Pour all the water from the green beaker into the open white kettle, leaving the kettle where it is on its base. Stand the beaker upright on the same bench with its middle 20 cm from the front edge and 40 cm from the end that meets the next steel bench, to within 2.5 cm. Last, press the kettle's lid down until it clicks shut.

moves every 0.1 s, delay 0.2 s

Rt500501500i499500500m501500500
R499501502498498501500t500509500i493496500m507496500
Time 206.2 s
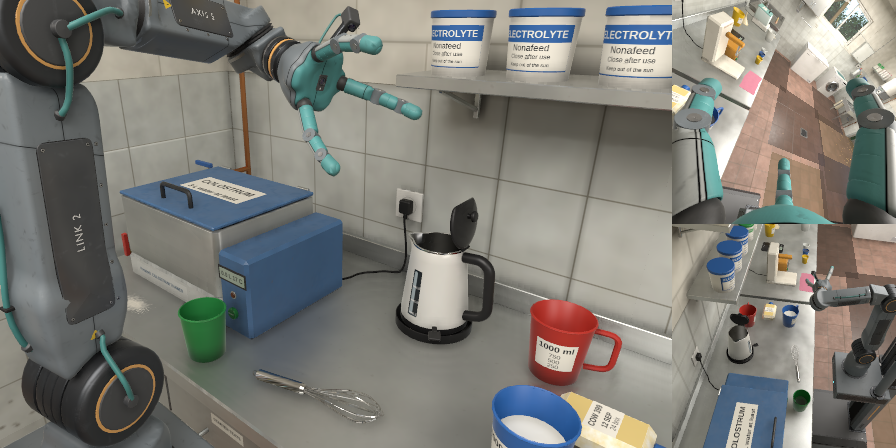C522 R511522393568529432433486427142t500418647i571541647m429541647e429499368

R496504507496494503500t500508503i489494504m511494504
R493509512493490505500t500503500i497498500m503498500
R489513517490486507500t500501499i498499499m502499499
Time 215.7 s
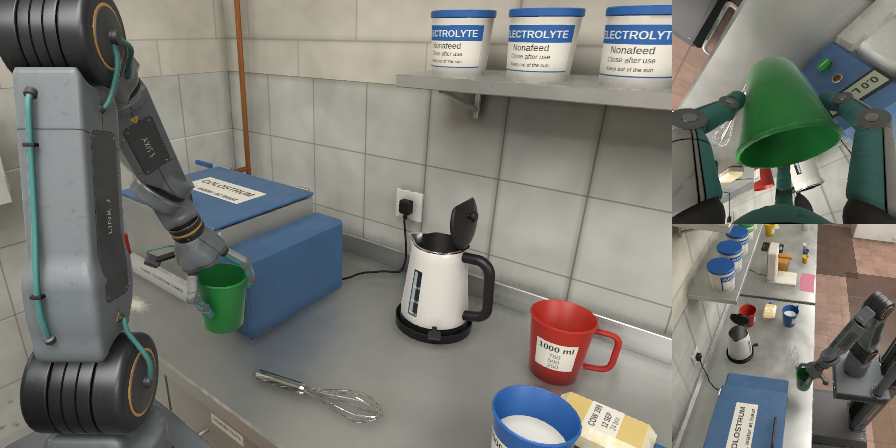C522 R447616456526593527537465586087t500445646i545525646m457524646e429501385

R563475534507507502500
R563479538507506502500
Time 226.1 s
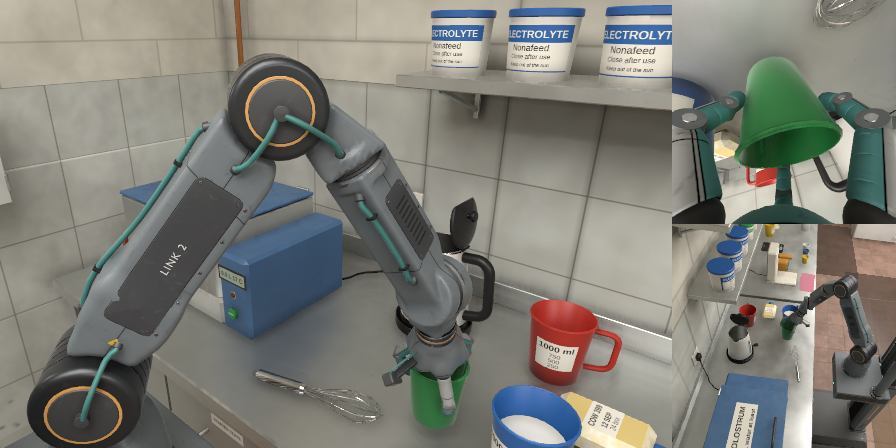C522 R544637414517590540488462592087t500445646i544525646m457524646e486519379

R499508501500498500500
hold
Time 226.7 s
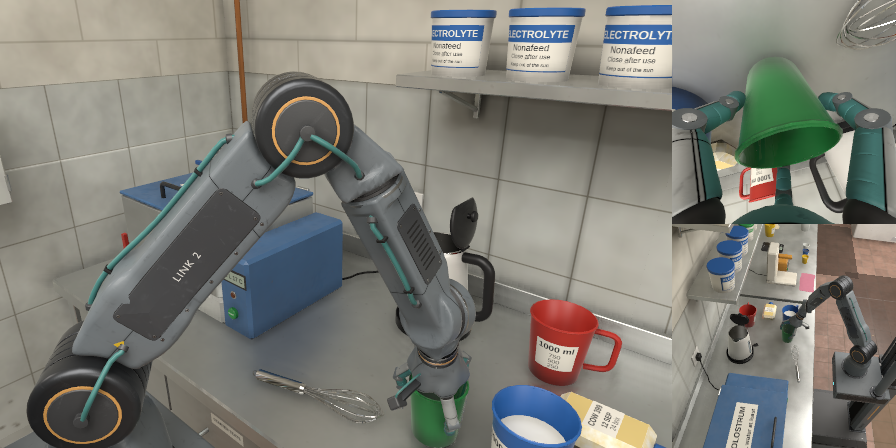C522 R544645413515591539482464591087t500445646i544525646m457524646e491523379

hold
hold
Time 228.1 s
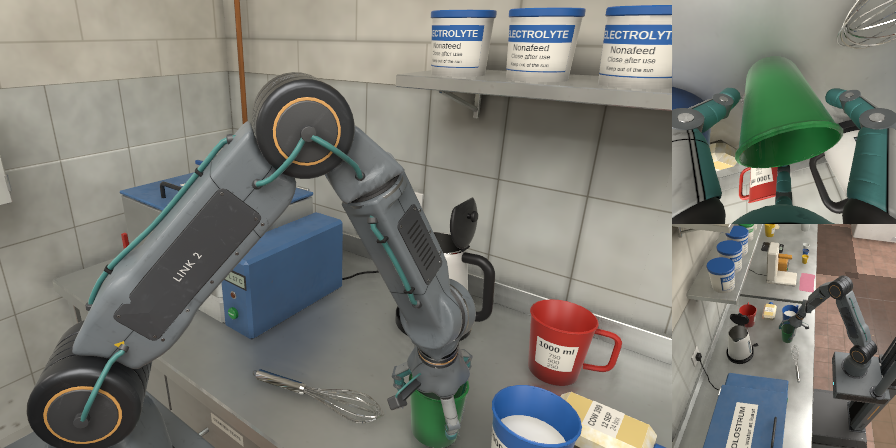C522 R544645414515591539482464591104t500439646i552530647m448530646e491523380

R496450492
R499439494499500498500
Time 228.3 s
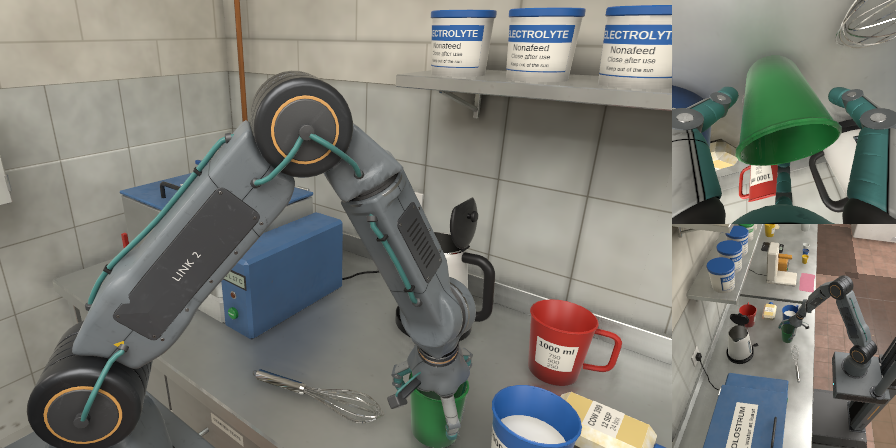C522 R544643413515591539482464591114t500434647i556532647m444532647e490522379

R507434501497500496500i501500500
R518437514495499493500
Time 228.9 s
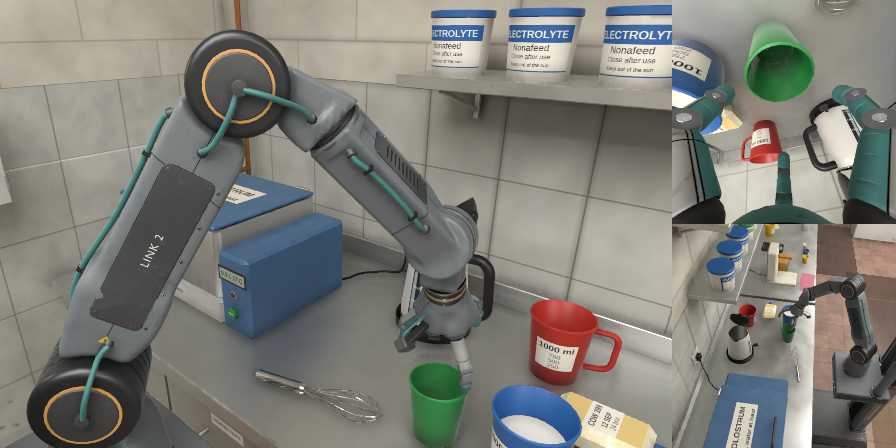C522 R547617415521591536479468592118t500433646i558533647m442533647e475512378

R540464554497496490500
R538466556498496490500
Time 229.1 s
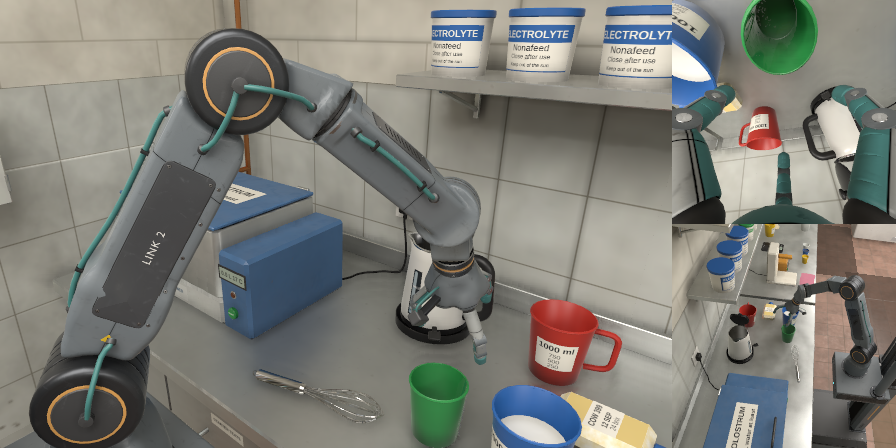C522 R554611422525591533475473593118t500433646i558533647m442533647e474512381

R537467558499496491500
R535469559500496491500
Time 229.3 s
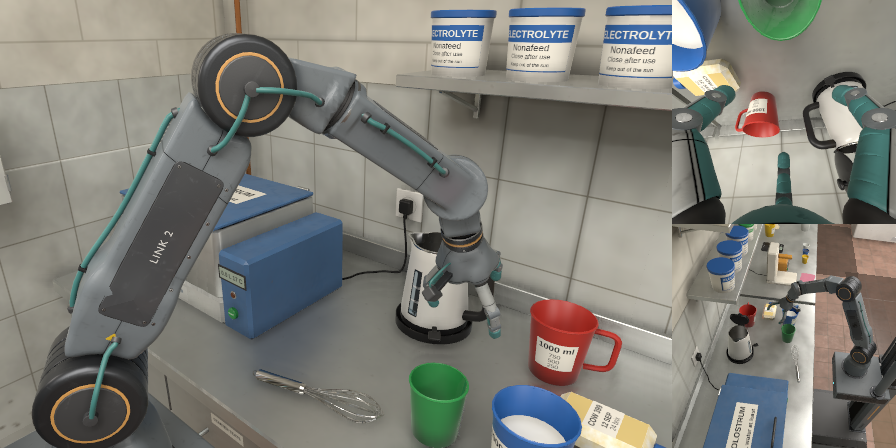C522 R558606427529590532473475593118t500433646i558533647m442533647e476514384

R533470561501496492500
R531470562502496492500
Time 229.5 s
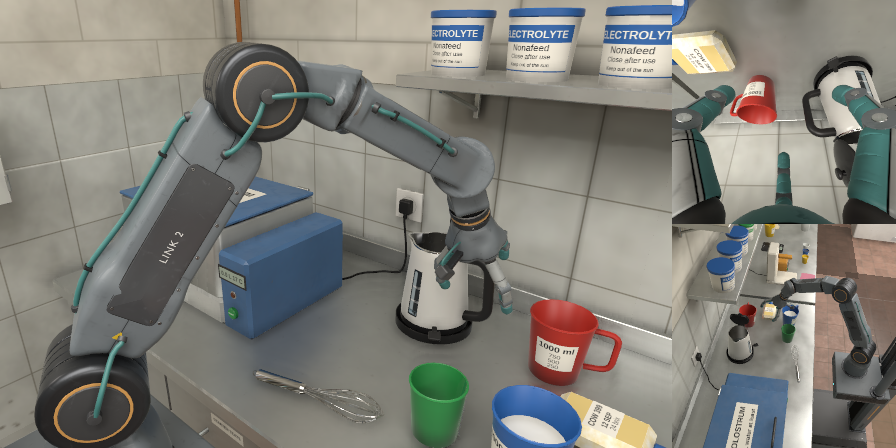C522 R566600439533589532469479593118t500433646i558533647m442533647e478516389

R529471563503495492500
R527471563504495492500
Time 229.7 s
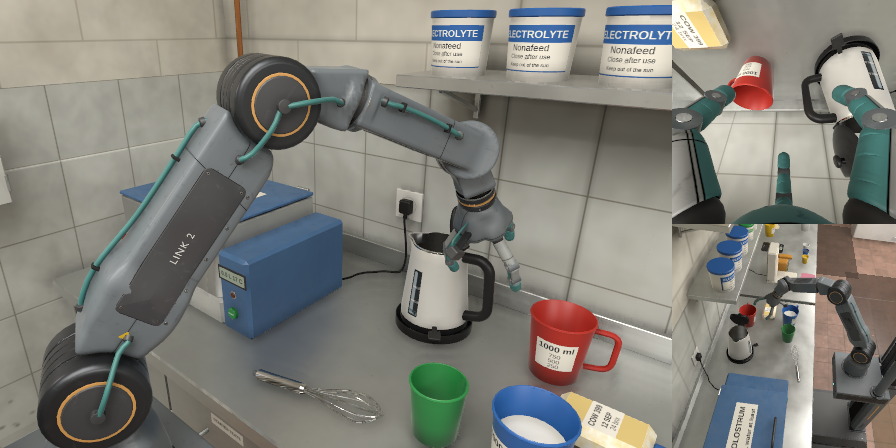C522 R572595448536587532466480592118t500433646i558533647m442533647e481519393

R523472562505494493500
R512476556504493494500
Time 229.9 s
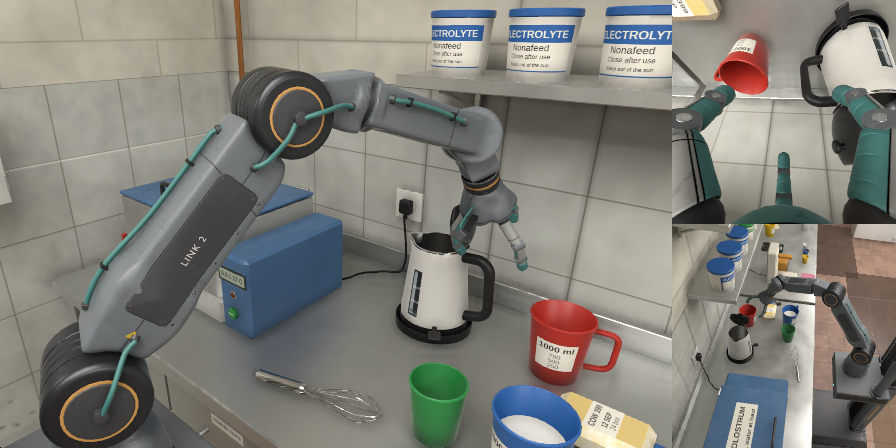C522 R576590458539586534463480591118t500433646i558533647m442533647e484524398

R496483546501490496500
R483490537497489496500
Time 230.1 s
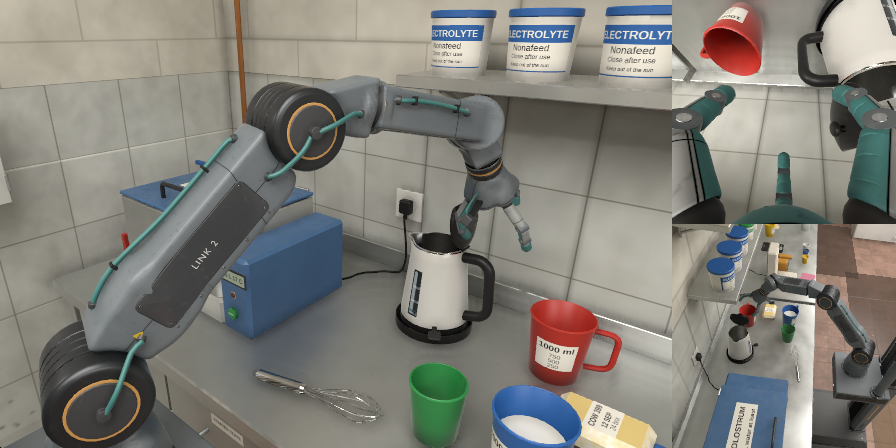C522 R580586468541584537460480589118t500433646i558533647m442533647e488529403

R476495531495488496500
R474502530493488496500
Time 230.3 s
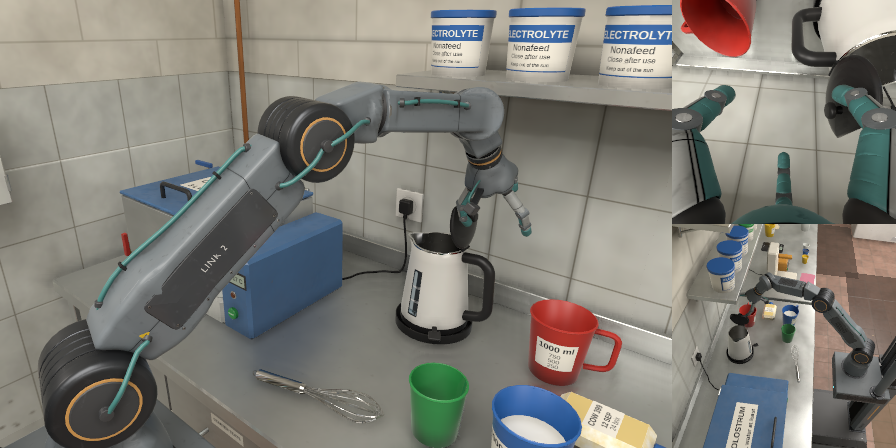C522 R582584475541582539457480588118t500433646i558533647m442533647e490533408

R473507530491487495500
R474513529491488495500
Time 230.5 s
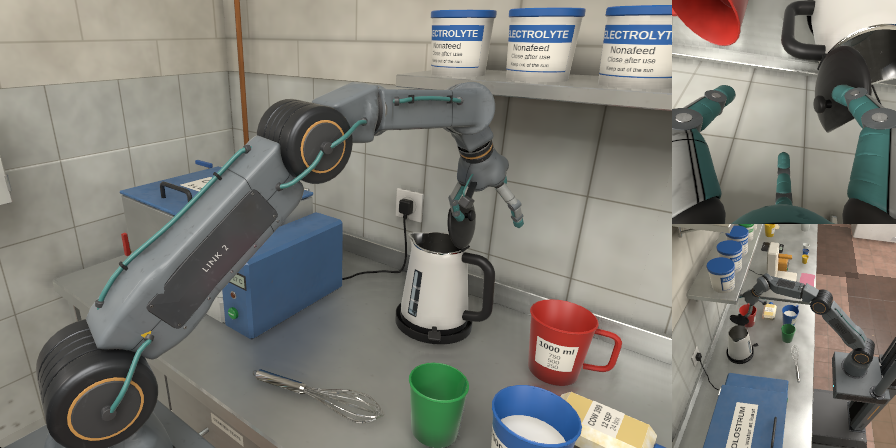C522 R578582482540582540450483585118t500433646i558533647m442533647e489534410

R475519528491488494500
R478524525492489495500
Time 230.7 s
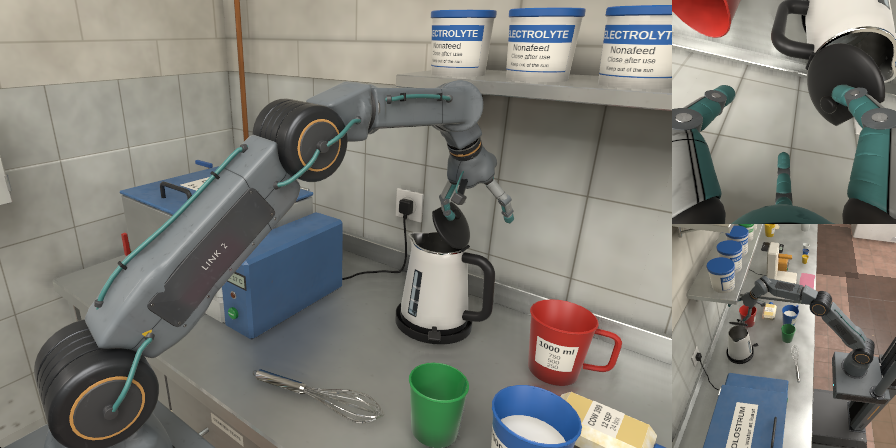C522 R574583486540583539444488582118t500433646i558533647m442533647e487534413

R482528521492489497500
R487527515494492499500
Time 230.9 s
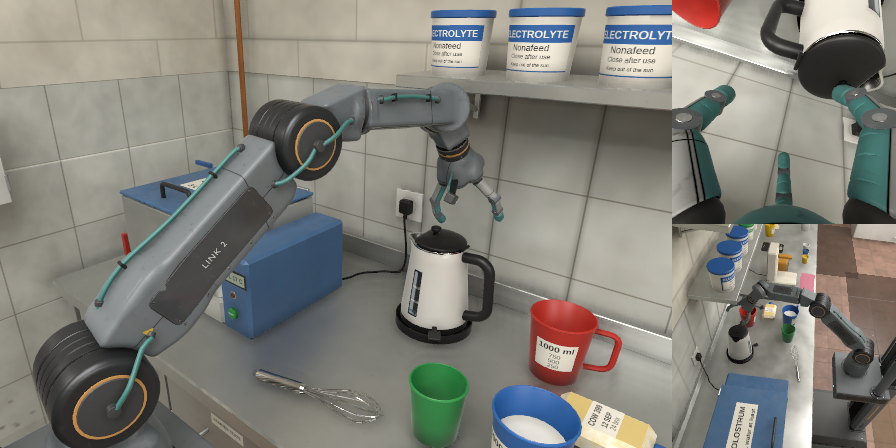C522 R570586491540584538438494578118t500433646i558533647m442533647e485535416

R492524508496495500500
R496520503
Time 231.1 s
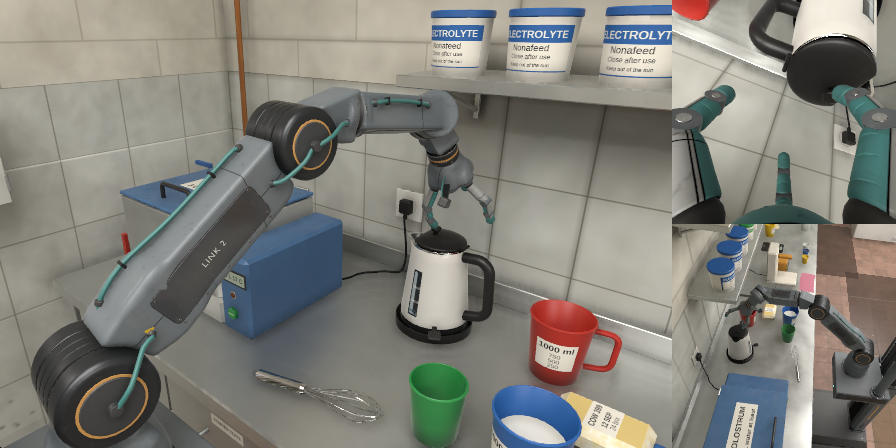C522 R567590495539584536434499575118t500433646i558533647m442533647e484536418

R498516500
R499513499
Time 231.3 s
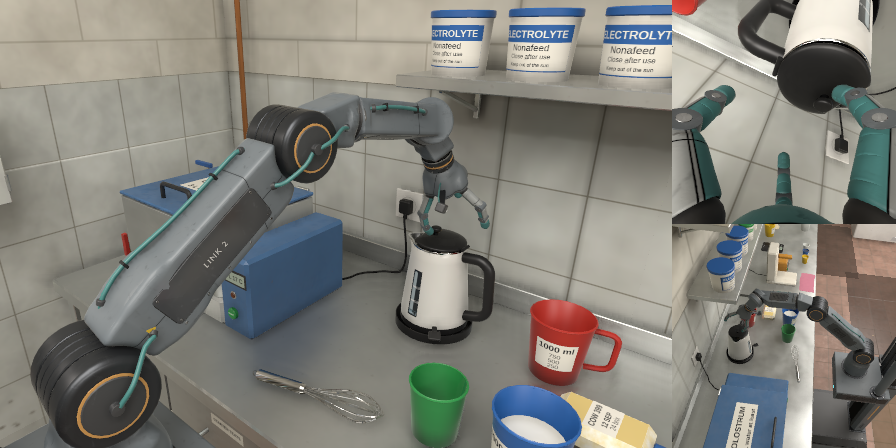C522 R565594497538585535431501572118t500433646i558533647m442533647e484537420

R500513499
R501513500i502501500
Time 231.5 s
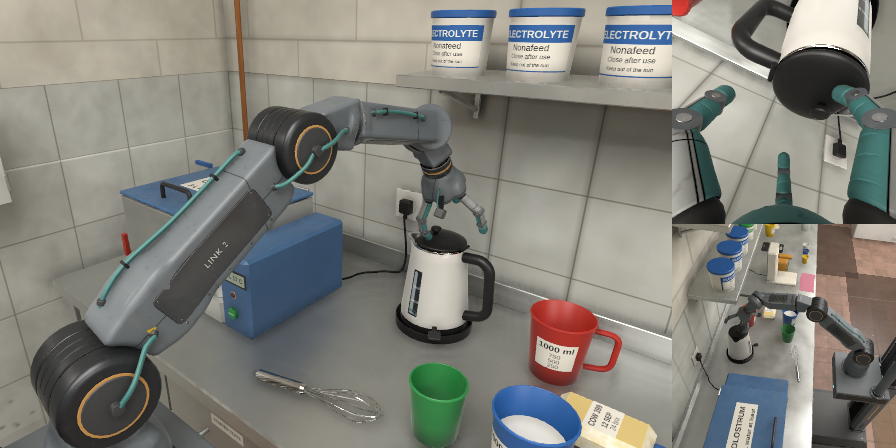C522 R565597497538586535430501572118t500433646i558533647m442533647e484538420

R502511500500500499500i504501500
Ri505502500
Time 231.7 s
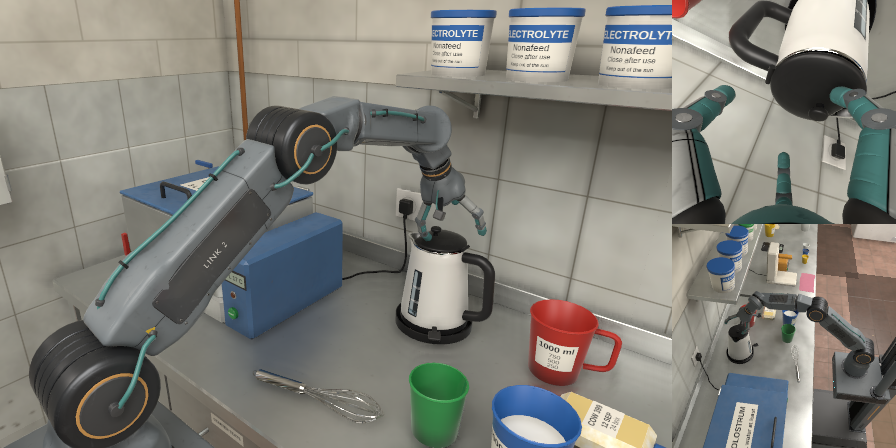C522 R564598497537586535430501572116t500433646i555533647m442533647e484538420

Ri507502500
Ri509502500
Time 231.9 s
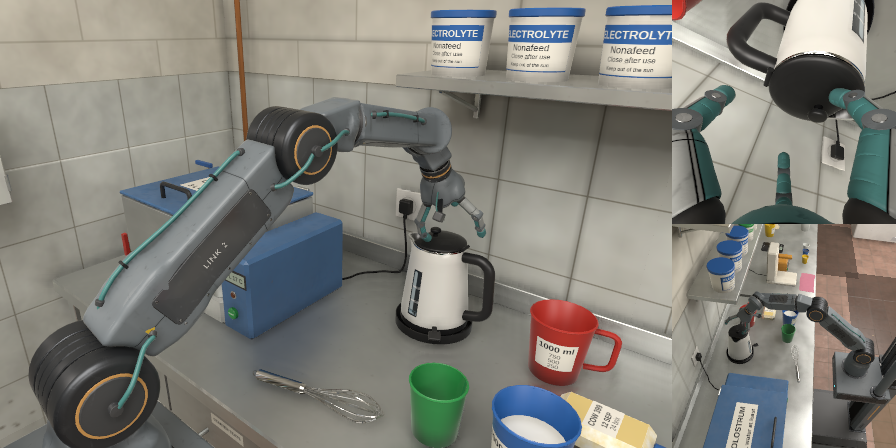C522 R564598496537586535430500572115t500433646i553533646m442533647e485538420

R503508502i510502500
Ri511502500
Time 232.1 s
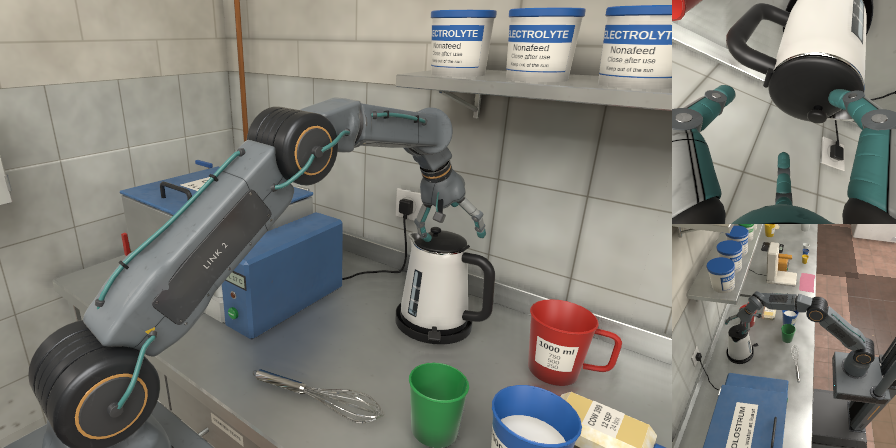C522 R564599496536586535430500571115t500433646i553533646m442533647e485538420

R503501502t500490500i521507499m492505500
R502489501t500486500i527511496m487508500
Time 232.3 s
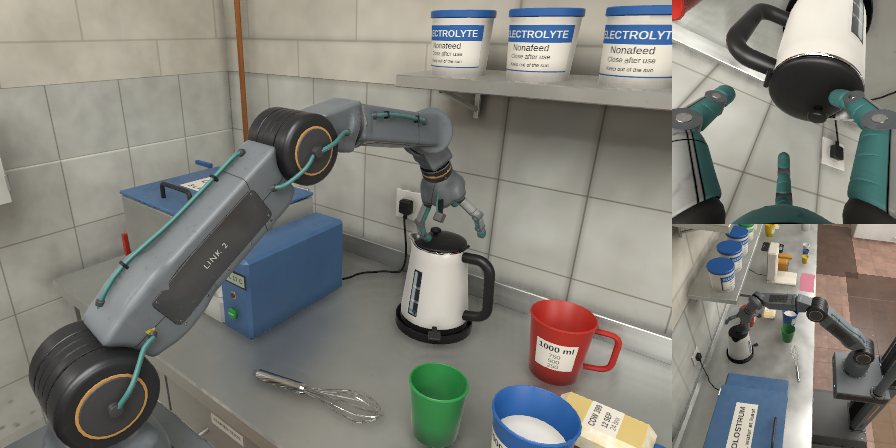C522 R564599496536586535430500571115t500433646i553533646m442533647e485538420

R497475497i530512494
R488461488t500494500
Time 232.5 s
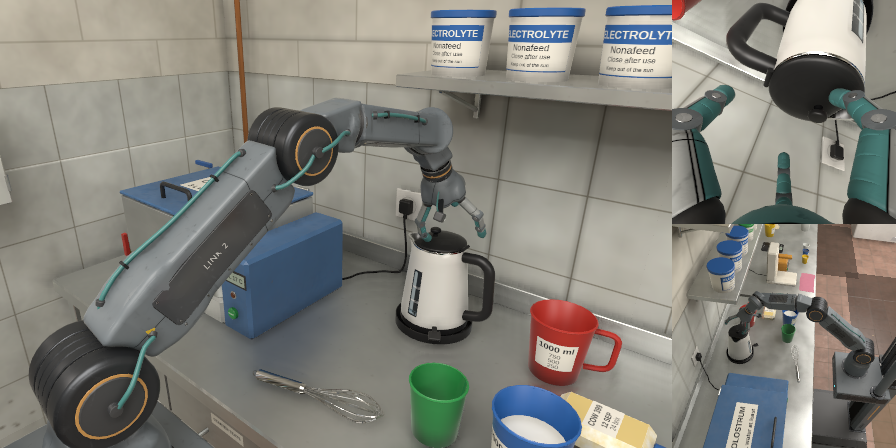C522 R564598496536586535430500571119t500430647i554533647m440534647e485538420

R476451476i503502499
R465452465i491497504
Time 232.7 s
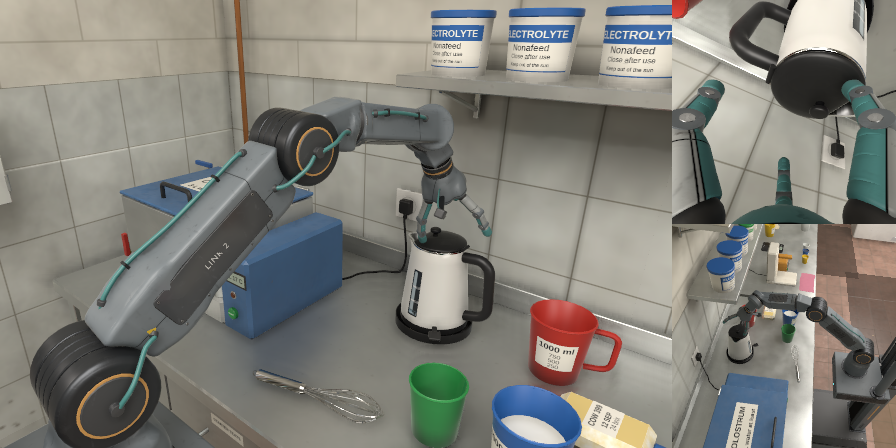C522 R564597497536586535430501571142t500420646i575542645m430540646e485538420

R458461460i489496504
R455470457i493498502
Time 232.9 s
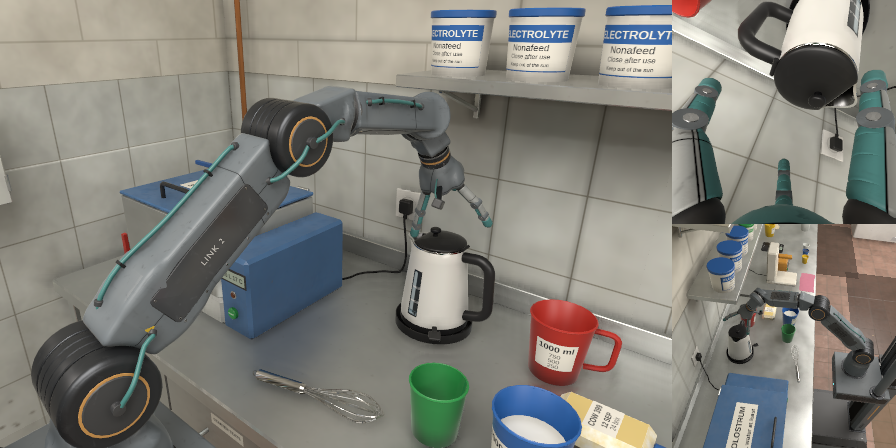C522 R562589494538586535430501572142t500418647i583545642m429541646e481533417

R457479459
R463487464
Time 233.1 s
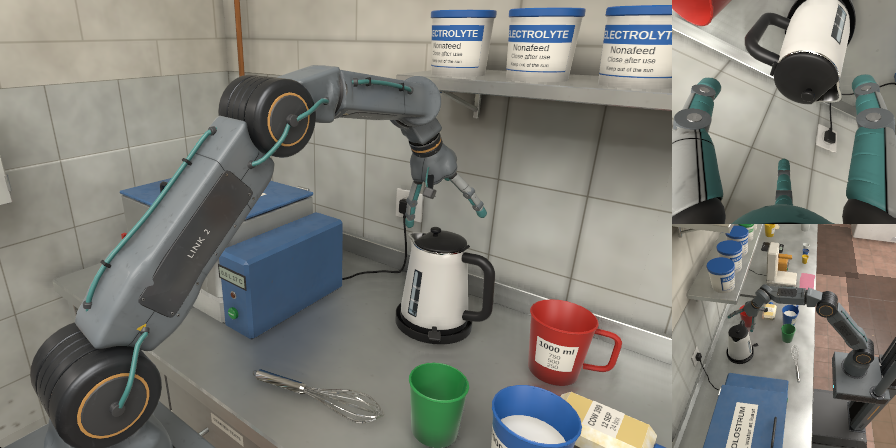C522 R557584490538586535430502572142t500418647i576543645m429541646e475524412

R473492474
R485496485
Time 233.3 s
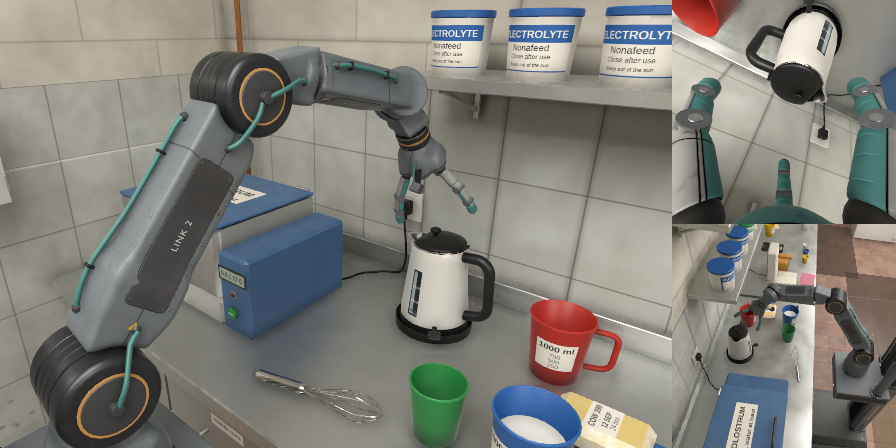C522 R549578482538585536430502572142t500418647i571541646m429541646e468517405

hold
hold
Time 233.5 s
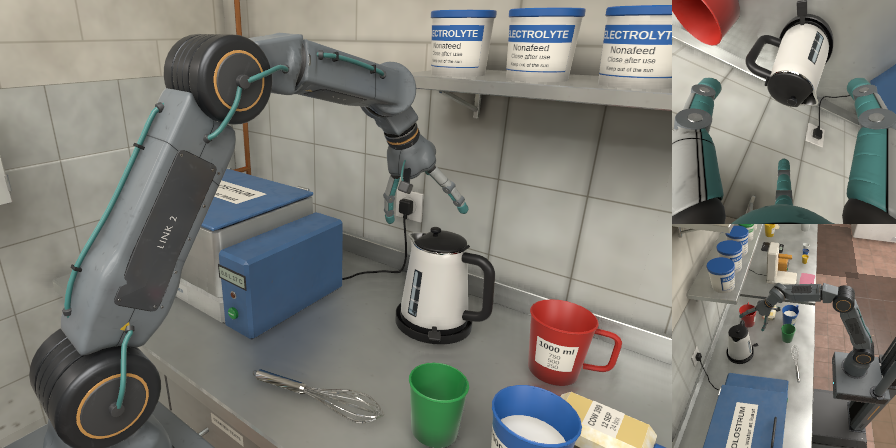C522 R544577477538585535430502572142t500418647i571541646m429541646e464513400

hold
hold
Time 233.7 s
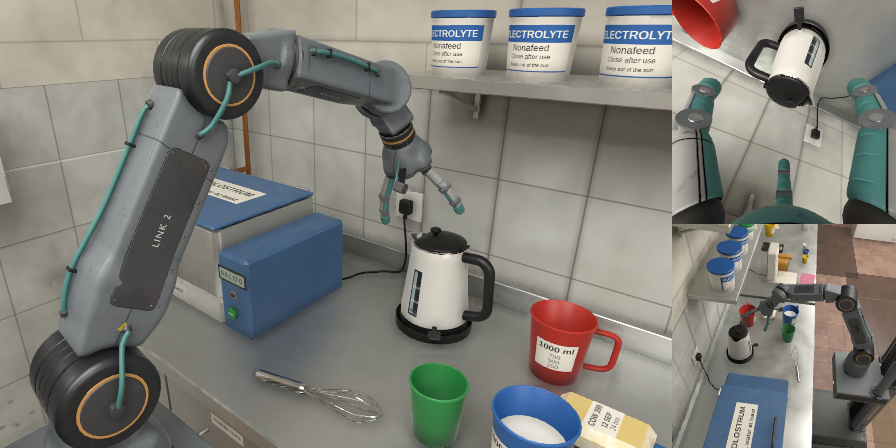C522 R542577475538585535430502572142t500418647i571541646m429541646e462512399

hold
hold
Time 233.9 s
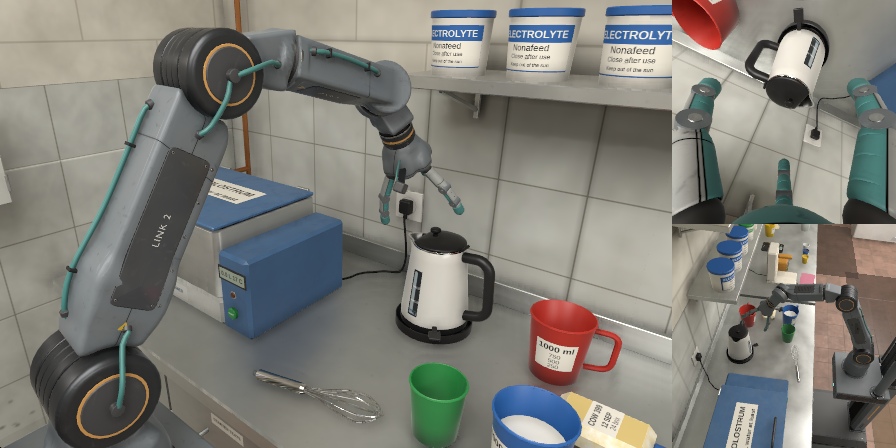C522 R542577475538586535430502572142t500418647i571541646m429541646e462512399

R500499499
hold
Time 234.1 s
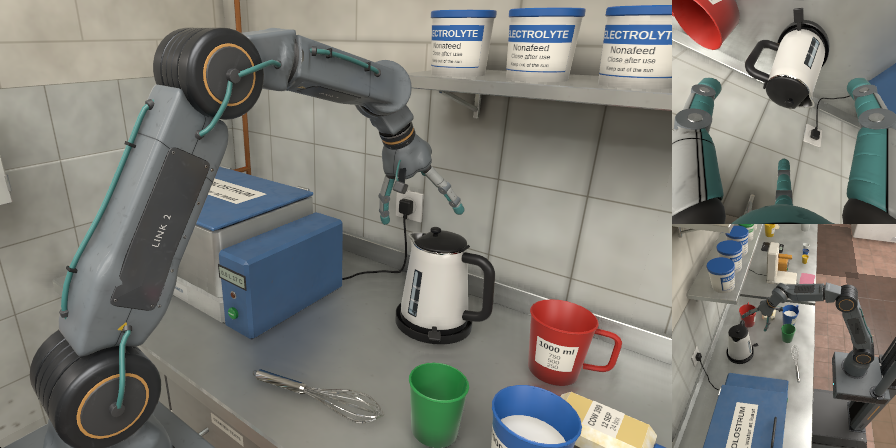C522 R542577475538586535430502572142t500418647i571541646m429541646e462512399

hold
hold
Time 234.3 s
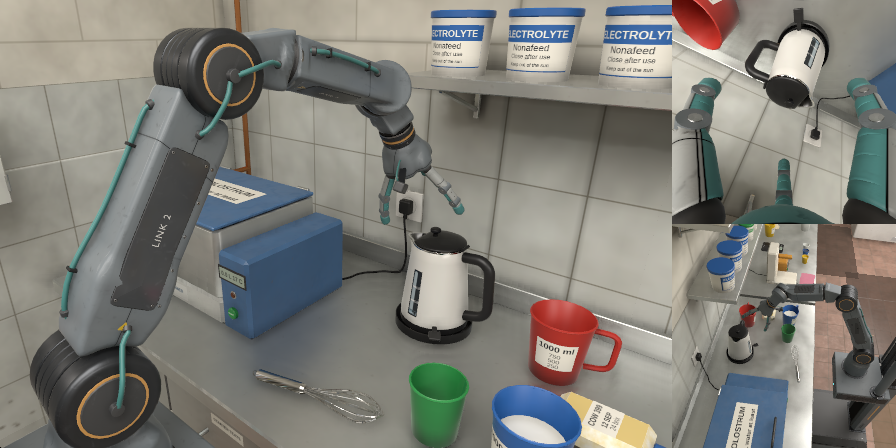C522 R542577475538586535430502572142t500418647i571541646m429541646e462512399

hold
hold
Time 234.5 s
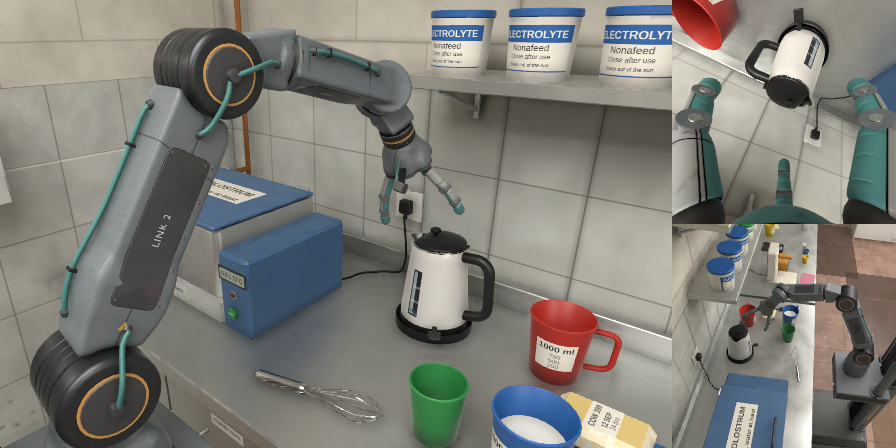C522 R542577475538586535430502572142t500418647i571541646m429541646e462512399

hold
hold
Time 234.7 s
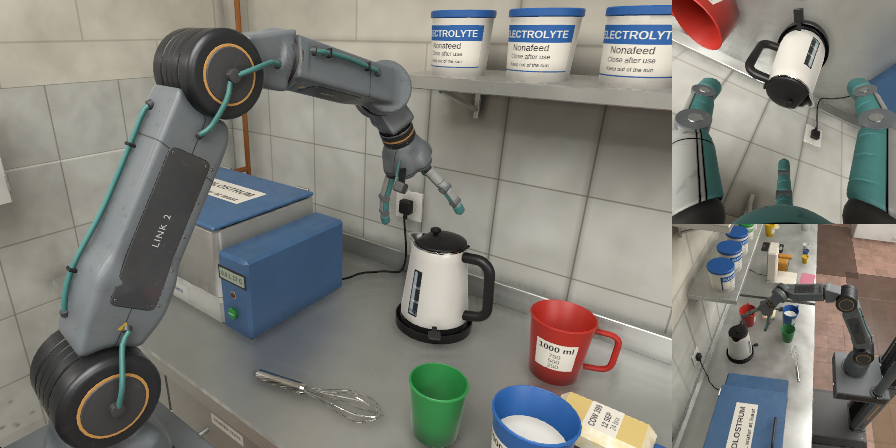C522 R542577475538586535430502572142t500418647i571541646m429541646e462512399

hold
hold
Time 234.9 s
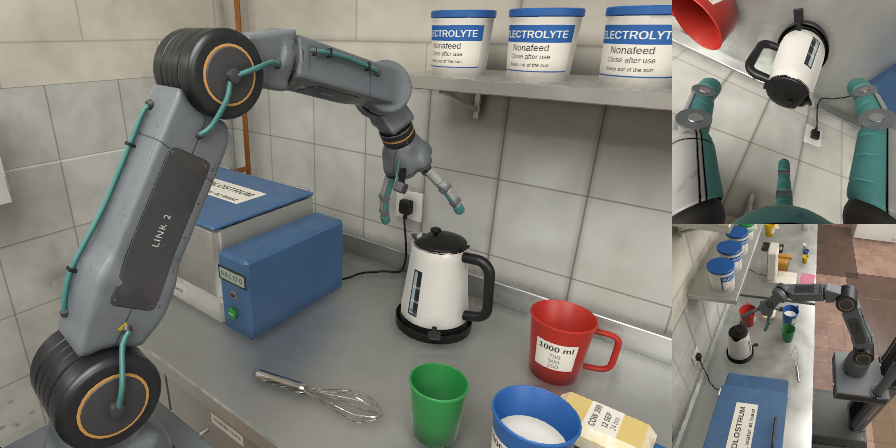C522 R542577475538586535430502572142t500418647i571541646m429541646e462512399

hold
hold
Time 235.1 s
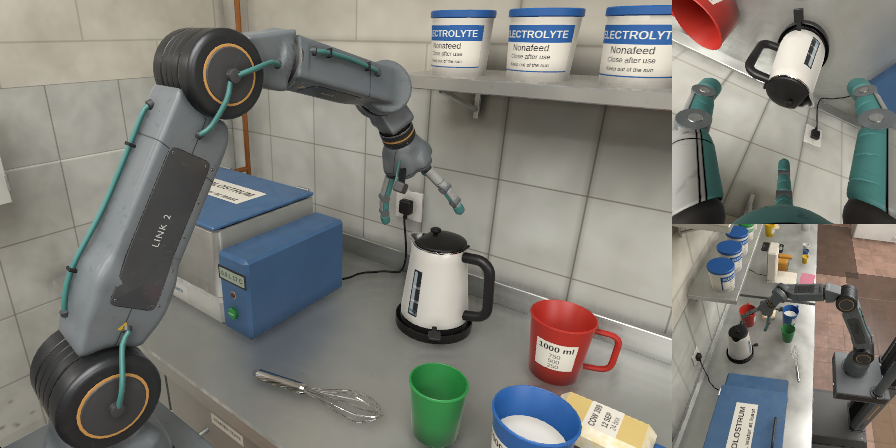C522 R542577475538586535430502572142t500418647i571541646m429541646e462512399

hold
hold
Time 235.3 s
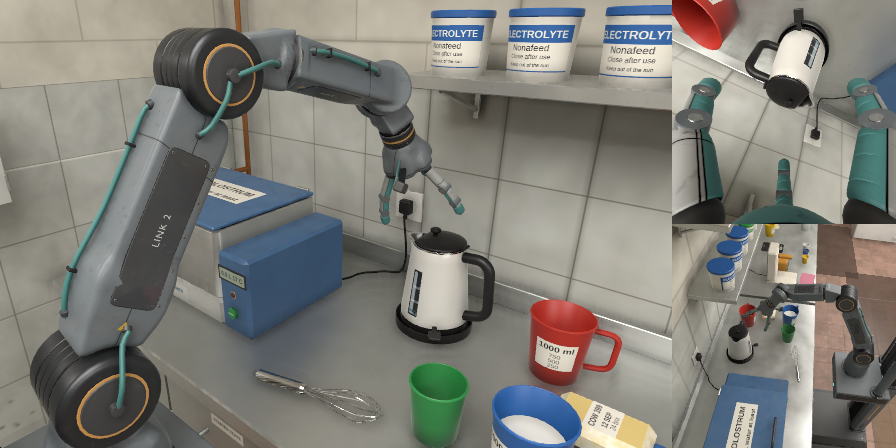C522 R542577475538586535430502572142t500418647i571541646m429541646e462512399

hold
hold
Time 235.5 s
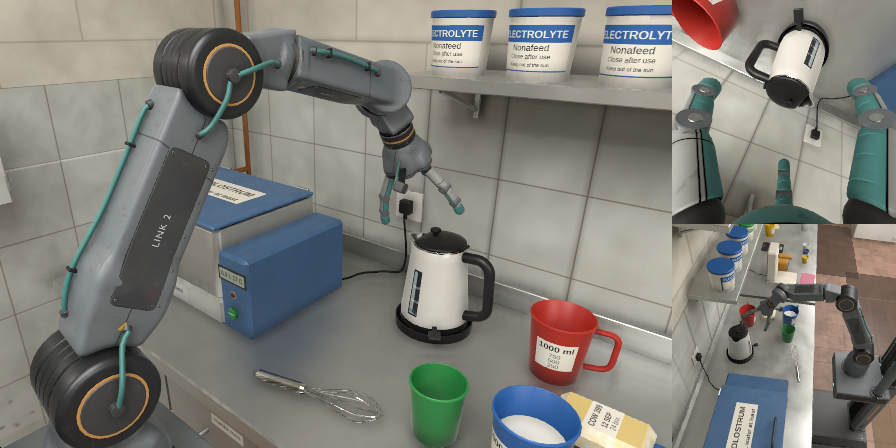C522 R542577475538586535430502572142t500418647i571541646m429541646e462512399

done
